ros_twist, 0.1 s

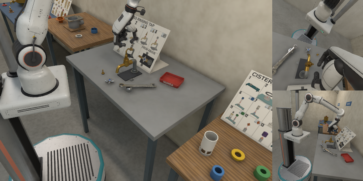R 561 164 1050, 36 8 -93, -93 10 -35, 12, tips 25 43 155, 25 90 156, 9 62 105, -14 57 94, -30 55 84. Base. Camera 223 -875 1570, 28 73 -62, 94 -33 4

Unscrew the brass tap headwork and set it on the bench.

twist: {linear: {x: -0.015, y: 0.048, z: -0.094}, angular: {x: -0.11, y: 1.01, z: -0.61}}
gripper: {position: 0.012}
thumb: {thumb_x: 0.000, thumb_y: 0.000, thumb_z: 0.000}
index: {index_x: 0.000, index_y: 0.000, index_z: 0.000}
middle: {middle_x: 0.000, middle_y: 0.000, middle_z: 0.000}
ring: {ring_x: 0.000, ring_y: 0.000, ring_z: 0.000}
little: {little_x: 0.000, little_y: 0.000, little_z: 0.000}
cmd_vel: {linear: {x: 0.000, y: 0.000}, angular: {z: 0.00}}
